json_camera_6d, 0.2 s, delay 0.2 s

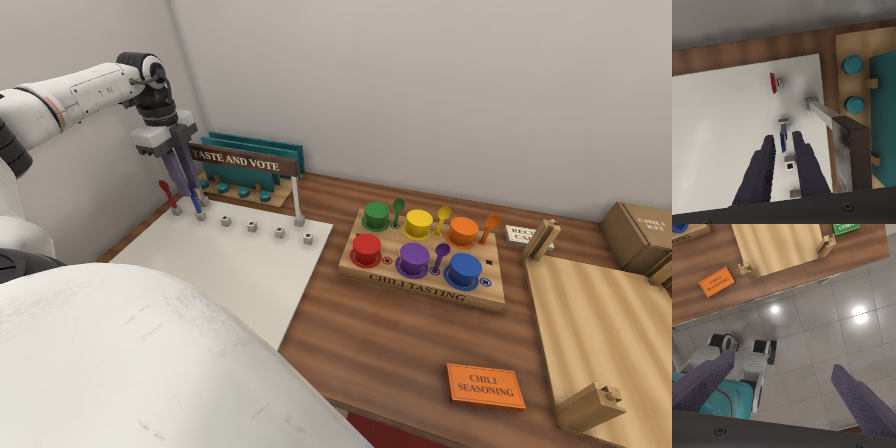R 339 160 33, 0 74 67, 74 46 -50, 128. L -358 -90 713, 0 74 67, 28 -65 71, 24. Base. Head 43 42. Camera 527, 0 -74 -67
{"right": {"position": [0.339, 0.160, 0.033], "rotation": [0.676, -0.497, 0.544, 0.737, 0.456, -0.499], "gripper": 0.128}, "left": {"position": [-0.358, -0.090, 0.713], "rotation": [-0.959, -0.194, 0.207, 0.283, -0.646, 0.709], "gripper": 0.024}, "base": [0.000, 0.000, 0.000], "head": [0.743, 0.740]}

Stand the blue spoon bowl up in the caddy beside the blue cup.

{"right": {"position": [0.340, 0.160, 0.033], "rotation": [0.676, -0.497, 0.544, 0.737, 0.456, -0.499], "gripper": 0.128}, "left": {"position": [-0.359, -0.071, 0.731], "rotation": [-0.959, -0.193, 0.208, 0.284, -0.647, 0.708], "gripper": 0.024}, "base": [0.000, 0.000, 0.000], "head": [0.743, 0.740]}
